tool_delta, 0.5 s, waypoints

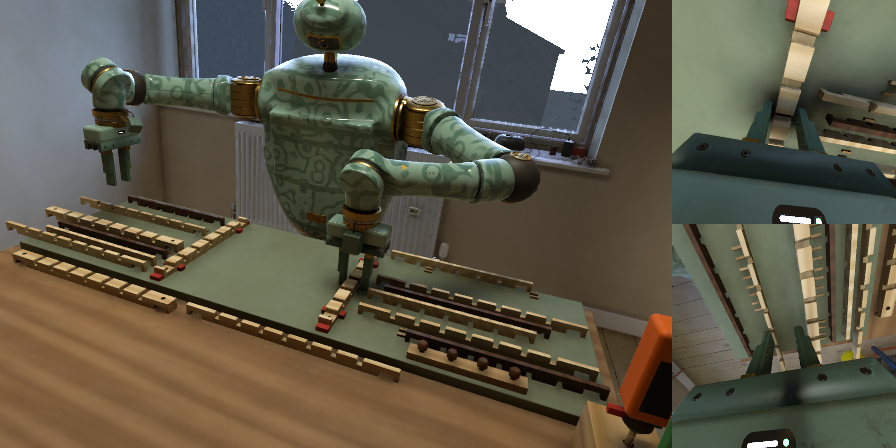R -467 328 946, 0 100 0, -36 0 -93, 30. L 68 423 725, 0 100 0, 93 0 -36, 33. Base. Camera 1231, 3 39 92, 100 -8 0

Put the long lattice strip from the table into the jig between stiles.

R500499499500500501500 L491497465500500509500 B500500500
